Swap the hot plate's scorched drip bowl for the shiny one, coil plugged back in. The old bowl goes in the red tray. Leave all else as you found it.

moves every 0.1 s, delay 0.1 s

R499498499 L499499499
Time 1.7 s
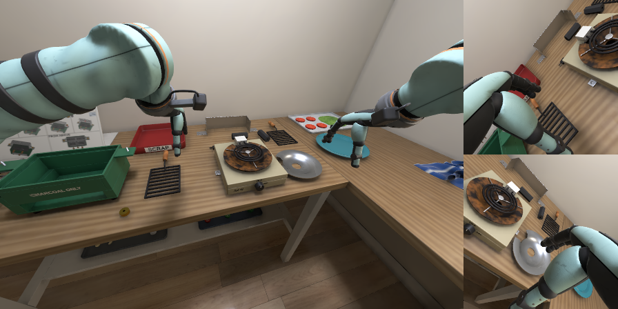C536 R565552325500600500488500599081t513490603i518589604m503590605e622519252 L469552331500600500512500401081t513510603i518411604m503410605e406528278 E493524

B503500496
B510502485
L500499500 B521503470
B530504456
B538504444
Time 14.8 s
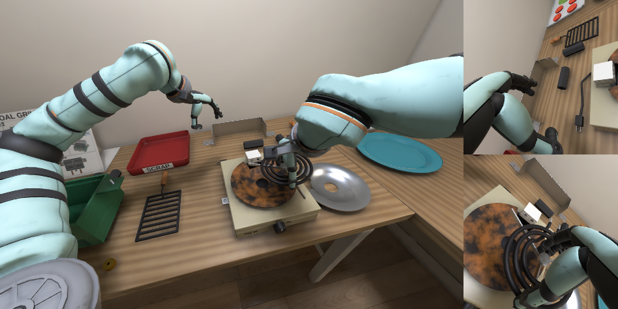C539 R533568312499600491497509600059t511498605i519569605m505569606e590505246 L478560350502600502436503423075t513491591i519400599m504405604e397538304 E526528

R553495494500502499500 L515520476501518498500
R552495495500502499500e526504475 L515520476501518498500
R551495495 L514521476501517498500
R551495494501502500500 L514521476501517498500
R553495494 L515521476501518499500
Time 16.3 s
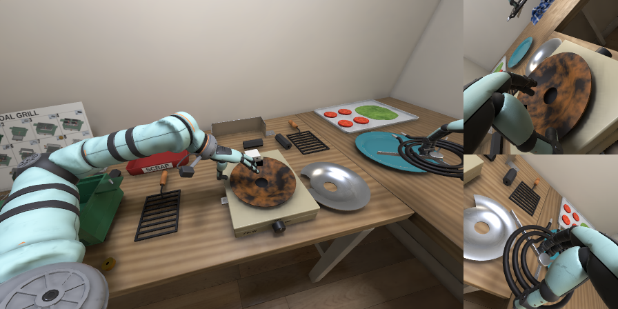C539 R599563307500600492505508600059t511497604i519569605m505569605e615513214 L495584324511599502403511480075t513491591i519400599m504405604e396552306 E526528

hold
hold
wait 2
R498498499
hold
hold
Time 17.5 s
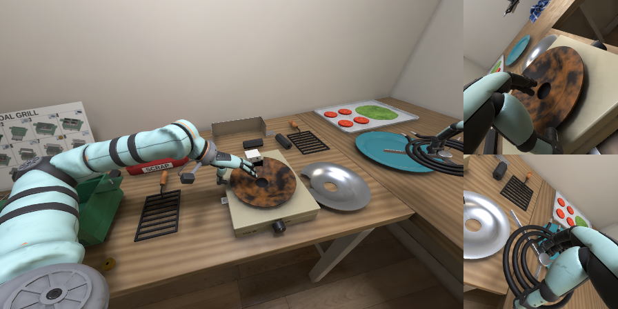C539 R606563306498600493518508598059t511497604i519569605m505569605e615513213 L494591324510599502402510480075t513491591i519400599m504405604e395555305 E526528

R533495497501518500500 L507514500500500503500
R534494497501518500500 L512507501500500504500
R534494496500518499500 L511500501499500507500
R533495496500518499500 L506496500498500510500
R532494497501518499500 L503495499498500512500
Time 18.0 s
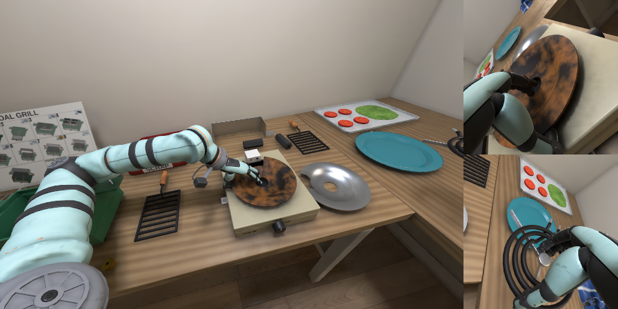C539 R626561305496600494553507584059t511497604i519569605m505569605e615514212 L498595325496600499402496480076t513491591i519400599m504405604e403558311 E526528

R530494497501517499500 L502495499498500512500
R523495497500513500500 L502495500498500510500
R516497498500509500500 L501496500499500508500
R508497498500505499500 L500497499
L499498499500500501500
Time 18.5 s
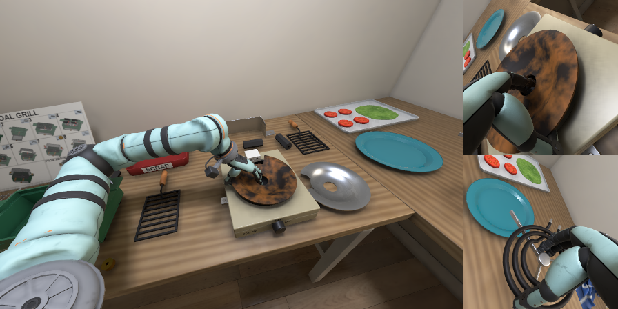C539 R636560304495600495568507573059t511497604i519569605m505569605e615514214 L498594325482598497404482481076t513491591i519400599m504405604e410555316 E526528

L499498498
hold
hold
Li499507504m500508501
Li499515506m500521501
R499498499 Li499521507m500528501
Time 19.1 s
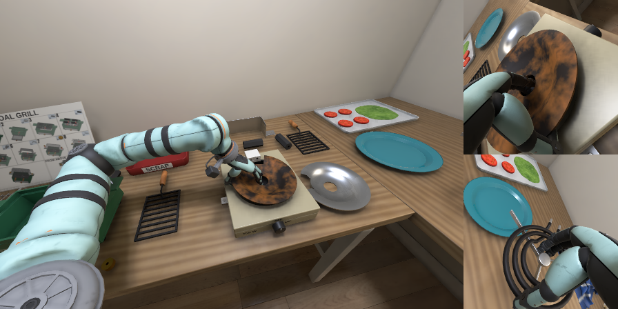C539 R636560304495600495568507573059t511497604i519569605m505569605e615514214 L498594325482598497404482481069t513491591i518406602m504413605e411555316 E526528

Li500528506m499525500
Li501529503m499524498
Li502529501m499525496
Li502529500m499526494
Li502529499m499526492
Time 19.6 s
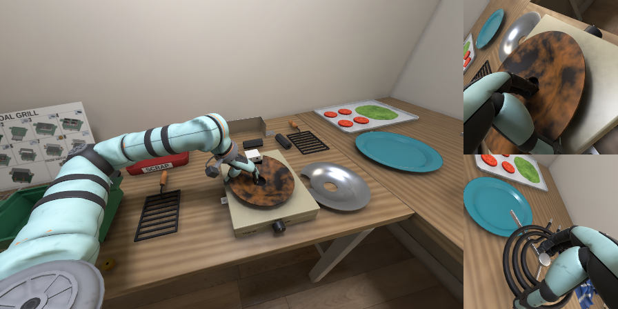C539 R636560304495600495568507573059t511497604i519569605m505569605e615514214 L498594325483598497404482480058t515496592i518421606m504429607e410555316 E526528

Li501529498m499526491
hold
hold
hold
hold
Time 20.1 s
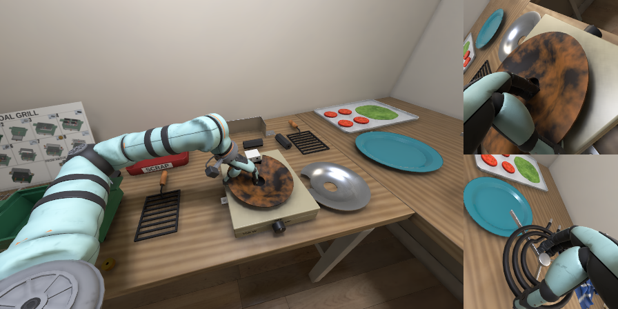C539 R636560304495600495568507573059t511497604i519569605m505569605e615514214 L498594325483598497404482481058t515499592i519424606m503433605e410555316 E526528

L498499500
hold
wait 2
L499486499
L499471499
L497458500500498501500
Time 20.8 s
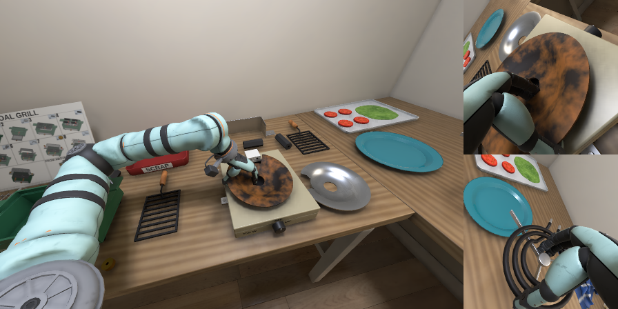C539 R636560304495600495568507573059t511497604i519569605m505569605e615514214 L498590325482598497404482481058t515499592i519425606m503433605e411552316 E526528

L494453503499495500500
L488462508499490500500
L482477513499485500500
L479489516498482500500
L478496517498481500500
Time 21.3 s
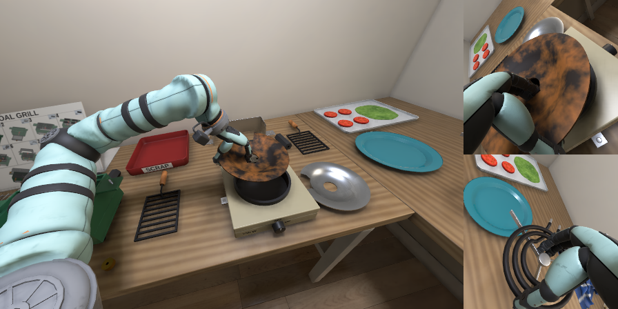C539 R636560304495600495568507573059t511497604i519569605m505569605e615514214 L492572330483598492409481464058t515499592i519425606m503433605e406542312 E526528

L478498516498482500500
L478498515498482500500
L479498515499481500500
L479498516499482500500
L478499516498482500500
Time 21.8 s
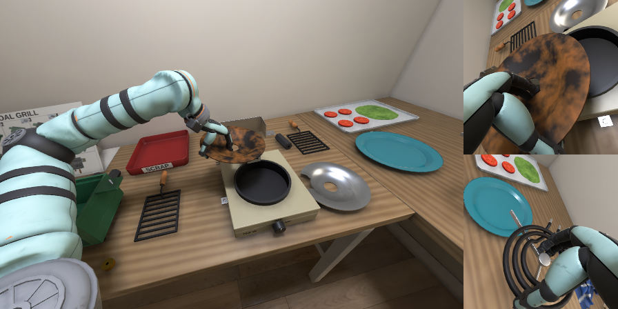C539 R636560304495600495568507573059t511497604i519569605m505569605e615514214 L480572339488598483427479435058t515499592i519425606m503433605e399538307 E526528

L478499516498482500500
L479498515499482500500
L479498515499482500500
L478498515499482500500
L478498515499482500500
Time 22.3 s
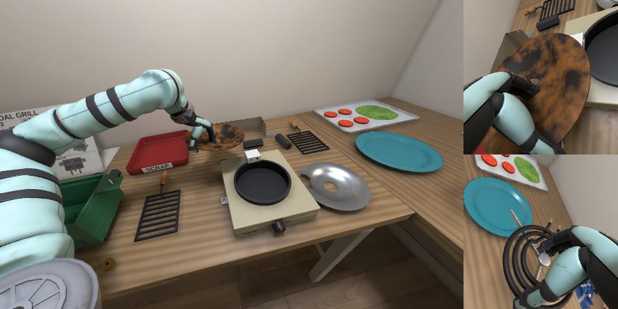C539 R636560304495600495568507573059t511497604i519569605m505569605e615514214 L469572348495597476453476415058t515499592i519425606m503433605e395536302 E526528

L478498515498482500500
L479499515498482500500
L479499515499482501500
L479498515499482501500
L479497515499482500500
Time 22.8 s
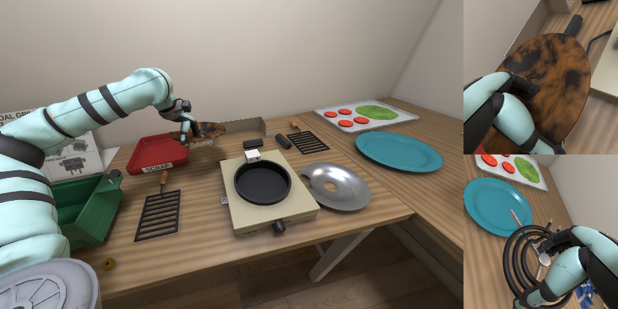C539 R636560304495600495568507573059t511497604i519569605m505569605e615514214 L456572357505596472489472405058t515499592i519425606m503433605e393535300 E526528

L478498515499481500500
L478498515499482500500
L479498515499482500500
L479498514498482500500
L479498514498482500500
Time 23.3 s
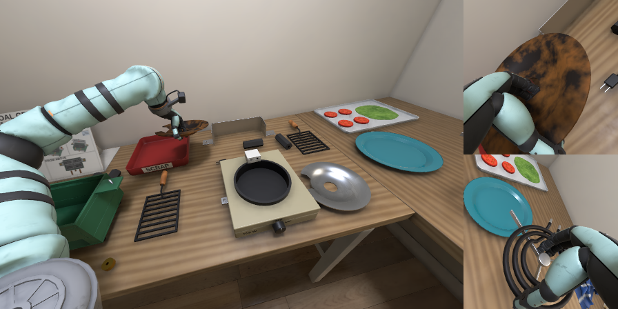C539 R636560304495600495568507573059t511497604i519569605m505569605e615514214 L446572365515595472519469407058t515499592i519425606m503433605e394535301 E526528

L479498515499482501500
L479498515499482501500
L479498514499482500500
L479498514499482500500
L479498514499482501500
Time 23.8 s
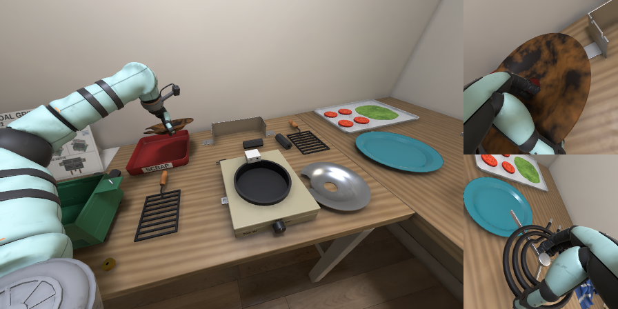C539 R636560304495600495568507573059t511497604i519569605m505569605e615514214 L435572374524594475550466420058t515499592i519425606m503433605e396536303 E526528

L478500515499482501500
L474505518499483500500
L470513522499485500500
L468521524500490501500
L469525522500496501500
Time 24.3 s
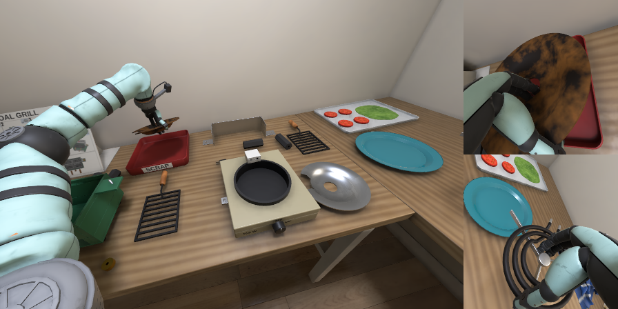C539 R636560304495600495568507573059t511497604i519569605m505569605e615514214 L420576386531593480572463440058t515499592i519425606m503433605e402540309 E526528

L475522517
L484515511
L492507504
L498501500
hold
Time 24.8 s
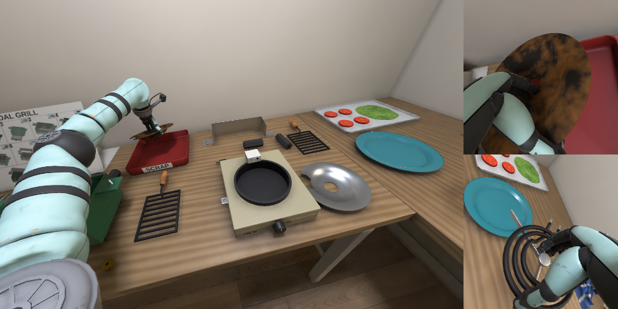C539 R636560304495600495568507573059t511497604i519569605m505569605e615514214 L411586393531593481573464442058t515499592i519425606m503433605e406544312 E526528

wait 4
L501497498
hold
hold
hold
L501505492502499499500
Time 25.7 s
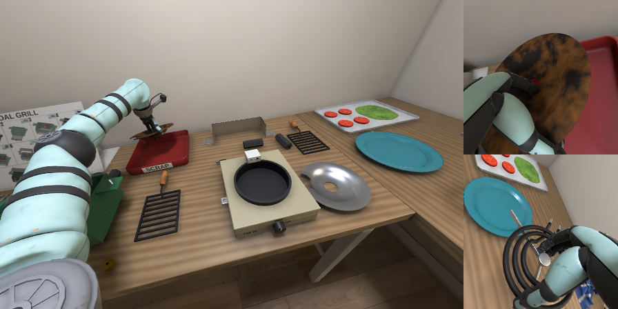C539 R636560304495600495568507573059t511497604i519569605m505569605e615514214 L411586393531593481573464442058t515499592i519425606m503433605e406544312 E526528

L502513487503498499500
L501519489502499499500
L500522494501500499500
L501523498
L501522499
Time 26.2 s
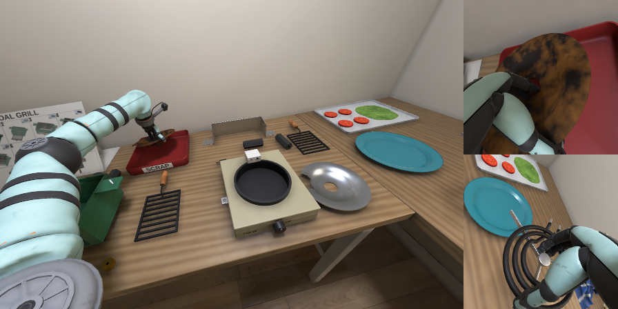C539 R636560304495600495568507573059t511497604i519569605m505569605e615514214 L412596390533593484573465442058t515499592i519425606m503433605e400547308 E526528

L500517499
L500511498
L500504498
hold
hold
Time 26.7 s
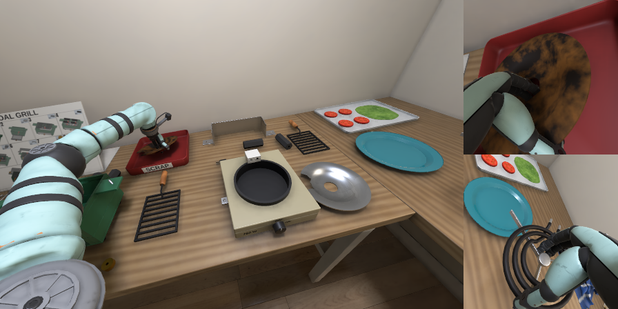C539 R636560304495600495568507573059t511497604i519569605m505569605e615514214 L412603390533593484573465442058t515499592i519425606m503434605e400549308 E526528

hold
Lt500499500i501504501m499506499
Li500491499m500481501
Li500490499m500472499
Li501491498m500472497
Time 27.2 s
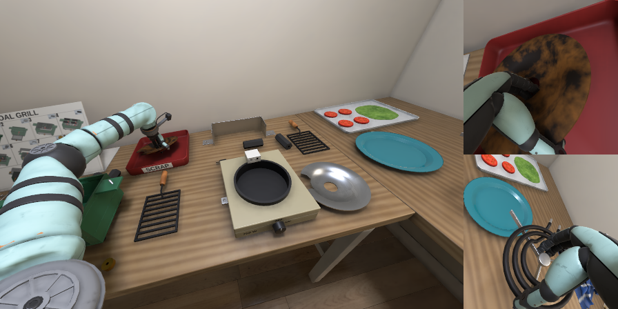C539 R636560304495600495568507573059t511497604i519569605m505569605e615514214 L412603390532593484573465442069t516499592i519416606m503419606e399549308 E526528

Li501493498m500478495
Li501495498m500484495
Li501494498m500493498
Li501496498m499501500
Li500498499m500502501
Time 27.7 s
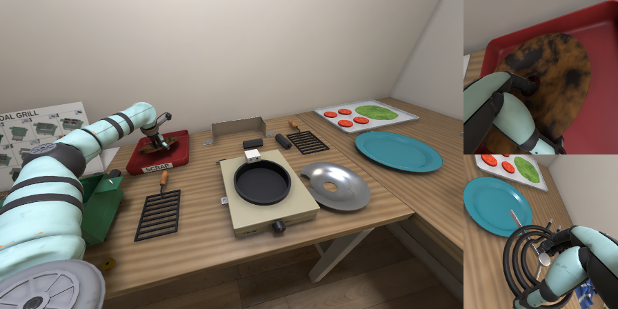C539 R636560305495600495568507573059t511497604i519569605m505569605e615514214 L412603390532594485573465442081t515498592i520409604m503401602e399549309 E526528

hold
Li500499500
L500500498
L500500498500500500500
L501501498501500503500
L502502498502501508500m499500500
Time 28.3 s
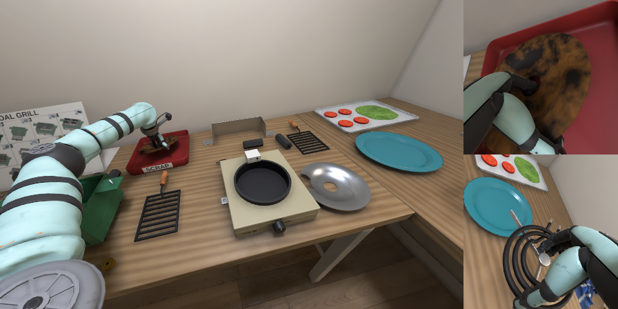C539 R636560304495600495568507573059t511497604i519569605m505569605e615514214 L412603390529594485574468441081t515498592i520409604m503401602e399549308 E526528

L503503497504501512500
L504503497505501514500m500498500
L503502496507501514500
L503502497510500513500m500499500
L502504497510500512500
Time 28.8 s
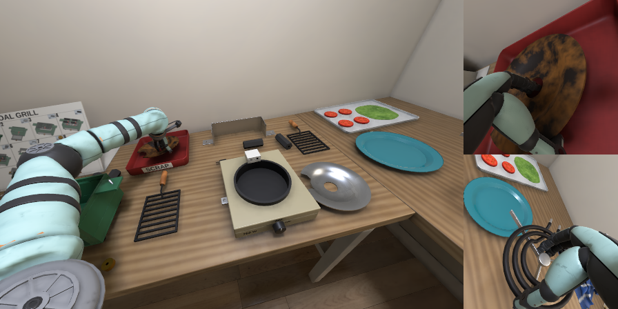C539 R636560304495600495568507573059t511497604i519569605m505569605e615514214 L413606389505600497578495438081t515498592i520409604m502400602e398548307 E526528

L503504496509500511500
L505503494507500509500
L508499492505500507500e503498502
L509489492503500504500i499499499
L508477492
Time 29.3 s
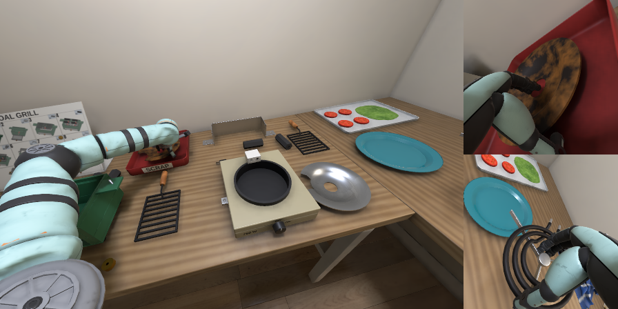C539 R636560305495600495568507573059t511497604i519569605m505569605e615514214 L416606387489599509577514438081t515498592i520409604m502400602e398548307 E526528

L504465495i499498499
L501457497
L500454498
L503455497
L514462492500503500500
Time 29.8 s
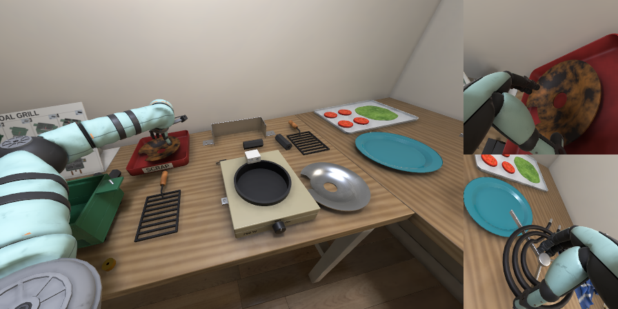C539 R636560305495600495568507573059t511497604i519569605m505569605e615514214 L417585386489599509577514438081t515498592i519407603m502400602e397541305 E526528

L527473485500507500500
L538484480500509500500
L545494476500510500500
L548498475500511500500
L548500474500512500500
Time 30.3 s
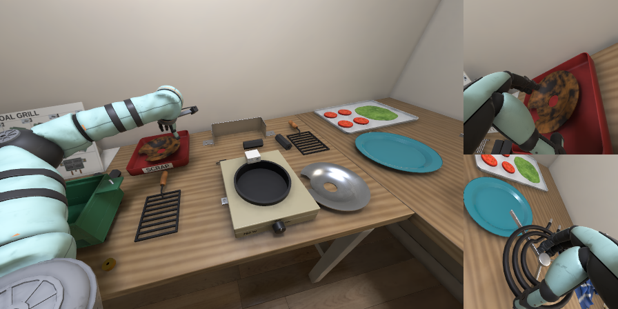C539 R636560305495600495568507573059t511497604i519569605m505569605e615514214 L441577374491599512564515425081t515498592i519407603m502400602e398538306 E526528

L548500474500512500500
L548500475500511499500
L548499475500511499500
L547499475500512500500
L548499474500512500500
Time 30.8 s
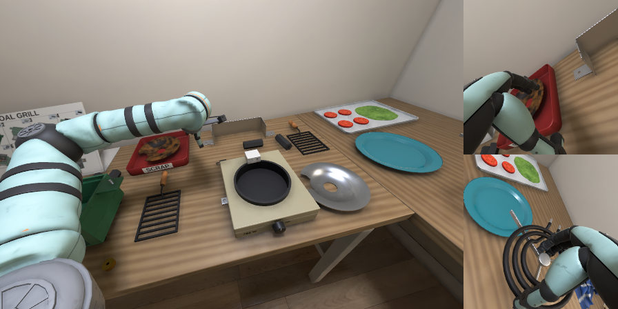C539 R636560305495600495568507573059t511497604i519569605m505569605e615514214 L464578362493599514548516414081t515498592i519407603m502400602e407539312 E526528

L547499474500511500500
L547499475500511500500
L547498475500511499500
L547498475500512499500
L547499475500512500500
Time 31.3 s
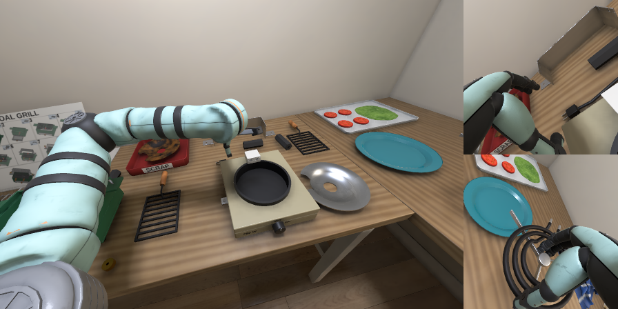C539 R636560305495600495568507573059t511497604i519569605m505569605e615514214 L491578349496599516528516405081t515498592i519407603m502400602e424538320 E526528

L547499475500511500500
L547499474500511500500
L546498475500512499500
L546498475500512499500e540506503
L546498475500511499500e542508501
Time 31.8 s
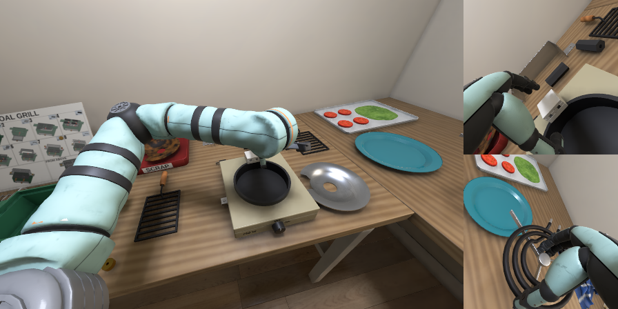C539 R636560305495600495568507573059t511497604i519569605m505569605e615514214 L520578335499599517505517402081t515498592i519407603m502400602e446537323 E526528

L546499475500511500500e543509498
L546499475500512500500e541511496
L546498475501512499500e541511493
L546498475501512499500e540514491
L545499476500512499500e539516489
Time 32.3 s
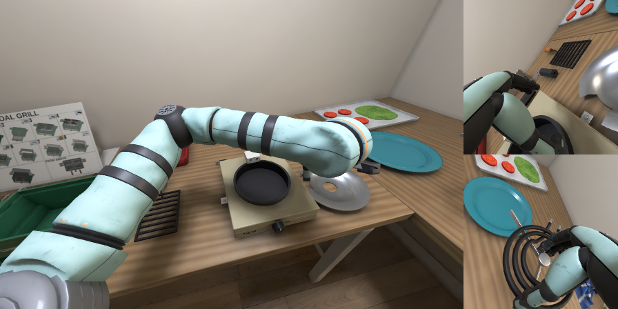C539 R636560305495600495568507573059t511497604i519569605m505569605e615514214 L544578323502598517485517403081t515498592i519407603m502400602e470540320 E526528

L544503476500511499500e537519487
L542509478501510499500e535523485
L532522483501508499500
L519535489500506499500
L508534495
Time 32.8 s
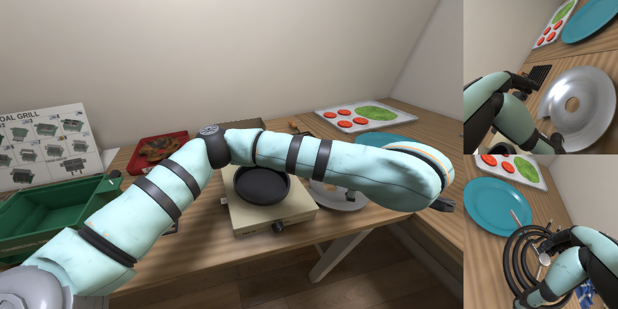C539 R636560305495600495568507573059t511497604i519569605m505569605e614514215 L564588313504598517469518406081t515498592i519407603m502400602e485552313 E526528

L501525499
L498513500
hold
hold
hold
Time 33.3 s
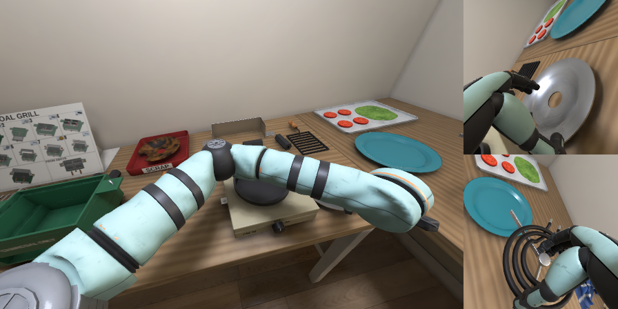C539 R636560305495600495568507573059t511497604i519569605m505569605e615514215 L565595313505598517469518407081t515498592i519407603m502400602e486557313 E526528

hold
hold
L497498500
L496498500
hold
hold
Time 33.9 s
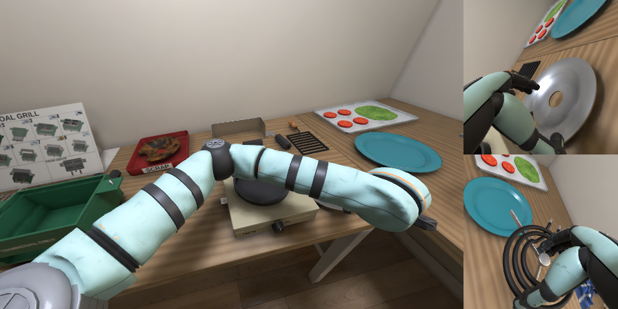C539 R636560305495600495568507573059t511497604i519569605m505569605e615514215 L564595313505598517469518407081t515498592i519407603m502400602e485557313 E526528

hold
L500511501498500500500
L501524503496501501500
L500527503496501501500
L500524502
L501517507498500500500
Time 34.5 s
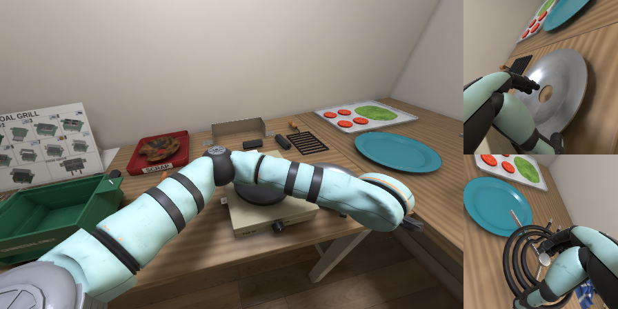C539 R636560305495600495568507573059t511497604i519569605m505569605e615514214 L565605314504599512468513406081t515498592i519407603m502400602e485564312 E526528

L503508513497500501500
L503500512494500502500
L502495509490500503500
L500492506488500504500
L499491503486500504500
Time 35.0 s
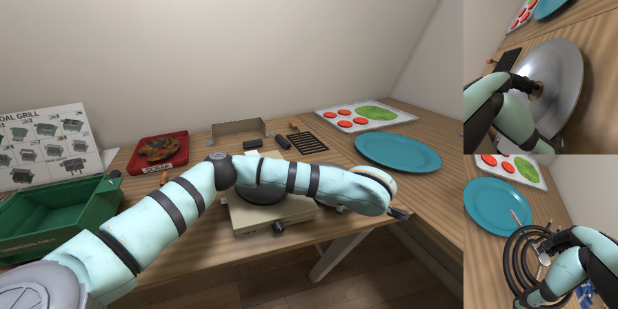C539 R636560305495600495568507573059t511497604i519569605m505569605e615514214 L567608319500600500468500405081t515498592i519407603m502400602e485564312 E526528

L499491501485500504500
L499492501486500505500
L499494501489500504500
L499495501492500503500
L499496500495500501500
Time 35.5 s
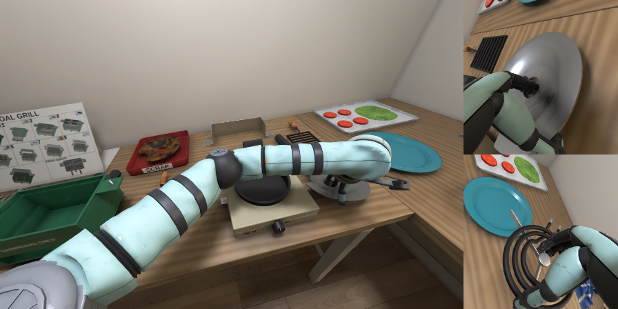C539 R636560305495600495568507573059t511497604i519569605m505569605e615514214 L567605320492597475469474409081t515498592i519407603m502400602e488562311 E526528

hold
hold
hold
Li499512503m501512503
Li499519504m501527503
Li500528504m501528503
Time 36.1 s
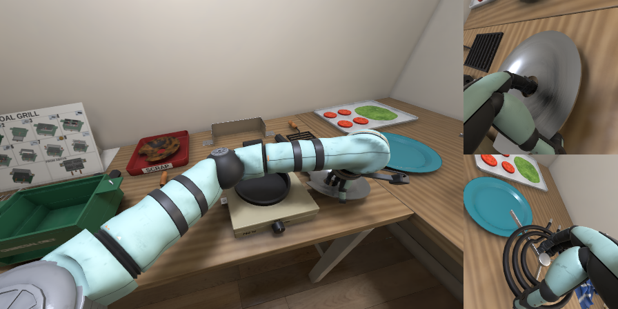C539 R636560305495600495568507573059t511497604i519569605m505569605e615514214 L567605319491596473469471409072t515498592i518416605m503411605e488562311 E526528

Li500528500m500524501
Li500528498m500521500
Li500528496m500522498
Li500528495m500523496
Li500528495m500525493
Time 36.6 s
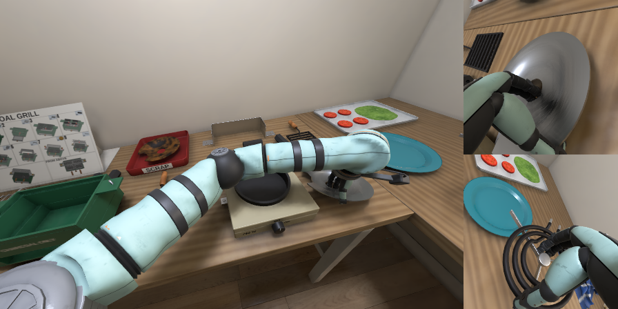C539 R636560305495600495568507573059t511497604i519569605m505569605e615514214 L567605319491596473469471409059t517502592i518430607m504432607e488562311 E526528

Li500527494m500526490
hold
Lm500511498
Lm500516497
L498496500m500521495
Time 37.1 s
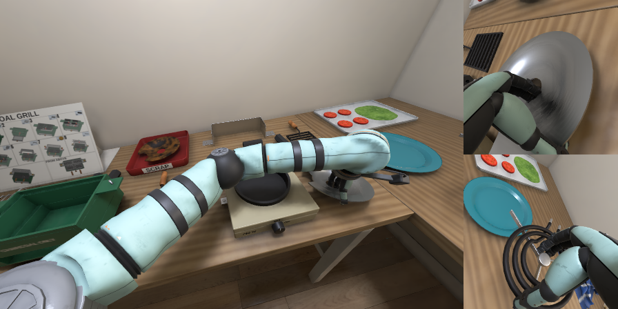C539 R635560305495600495568507573059t511497604i519569605m505569605e615514214 L567605319491596472469471409057t519503592i519431606m504436606e488562311 E526528

L499485500m499523494
L500472500500501500500
L498459500501505500500
L495451500501510499500
L489451501501514498500
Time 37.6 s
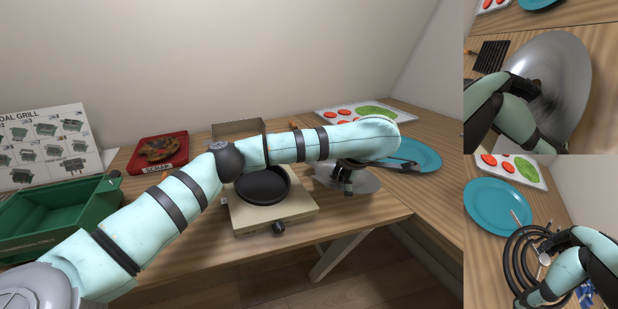C539 R635560305495600495568507573059t511497604i519569605m505569605e614514214 L567592320490596474464472411057t519503592i520431606m504436607e488553312 E526528

L482457502502516498500
L472472503502518498500
L464486503501518498500
L458496503500518498500
L457499503500518499500
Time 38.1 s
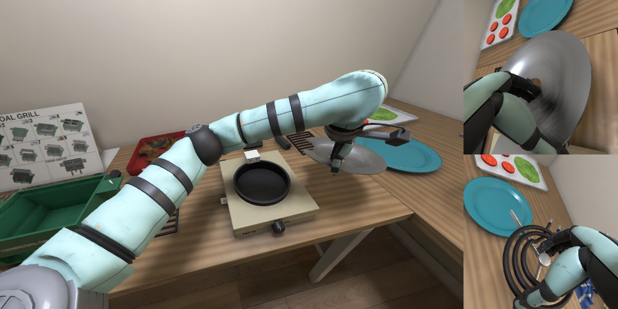C539 R635560305495600495568507573059t511497604i519569605m505569605e615514214 L554576321486597480437476426057t519503592i520431606m504436607e471552320 E526528

L457500503500518499500e460520511
L457501504500518498500e460522508
L457502504500518498500e460521505
L457501504500518498500e461519502
L458501505500519498500e463518499
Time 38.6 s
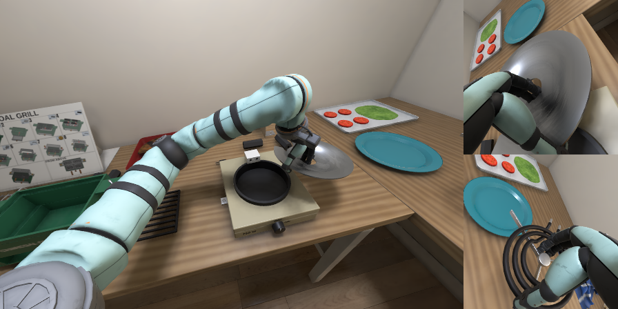C539 R636560304495600495568507573059t511497604i519569605m505569605e615514214 L531577324485598487415480452057t519503592i520431606m504436607e448561324 E526528

L459501505500518499500e465516497
L459501505499518499500
L460502506499518498500
L461505506499518498500
L465509505499516499500
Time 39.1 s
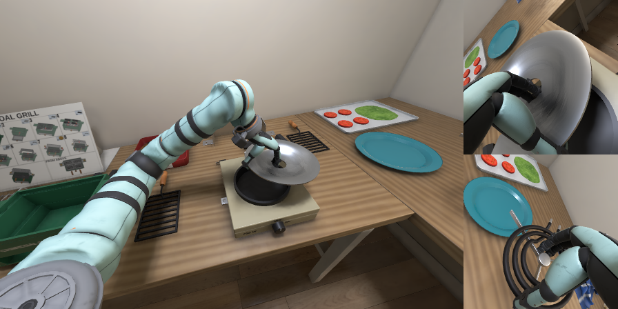C539 R636560305495600495568507573059t511497604i519569605m505569605e615514214 L509578327485599492403484484057t519503592i520431606m504436607e429569321 E526528

L476515502499511499500e485519492
L488518501499506500500e494520493
L495512500
hold
hold
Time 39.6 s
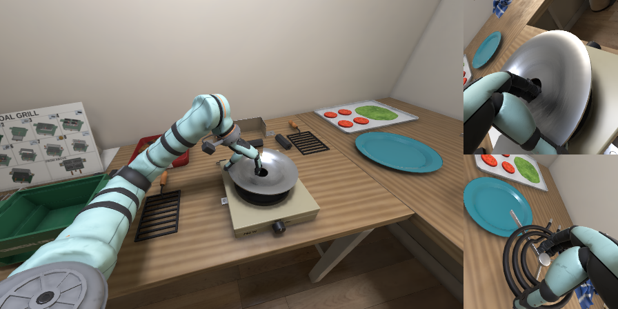C539 R636560305495600495568507573059t511497604i519569605m505569605e615514214 L501586328485599493401485499057t519503592i520431606m504436607e423575318 E526528

hold
hold
hold
L500499499
hold
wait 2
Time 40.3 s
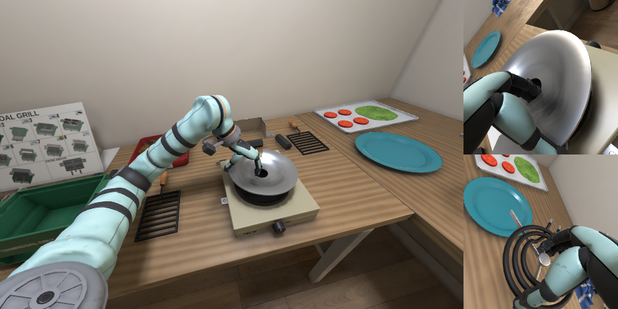C539 R636560305495600495568507573059t511497604i519569605m505569605e615514214 L501586328484599493401484499057t519503592i520431606m504436607e424575318 E526528

L500505498502500499500
L500513498503500499500
L499515498503501500500
L499514499
L499512499
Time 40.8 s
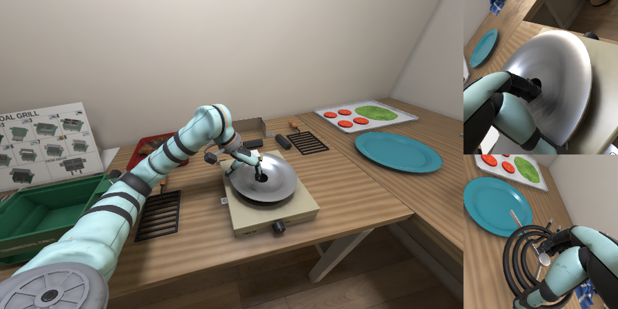C539 R636561305495600495568507573059t511497604i519569605m505569605e614514214 L501591328484599497401484499057t519503592i520431606m504436607e423580316 E526528

L498498500
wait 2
L498499500
hold
Le500498501
Le492484503
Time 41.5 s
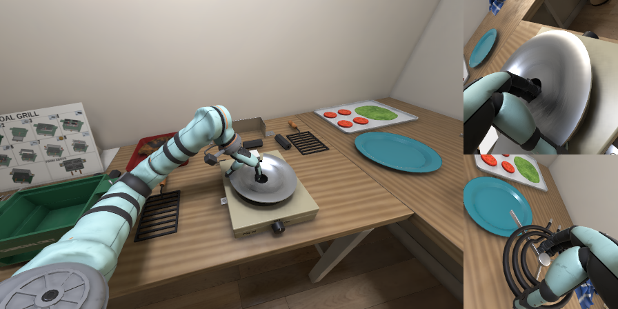C539 R636560305495600495568507573059t511497604i519569605m505569605e615514214 L501591328484599497401484499057t519503592i520431606m504436607e422579316 E526528

Le486469504
L499498499e485462504
Le487461502
Le490462501
R497496499 Le493463500
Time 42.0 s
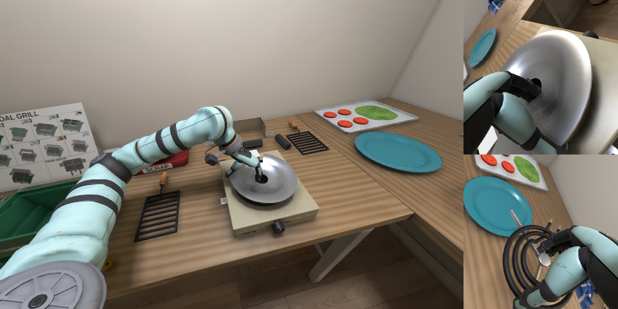C539 R636560305495600495568507573059t511497604i519569605m505569605e615514214 L501592328484599497401484499057t519503592i520431606m504436607e415559318 E526528

Le496467499
L499497500
Le501493500
hold
hold
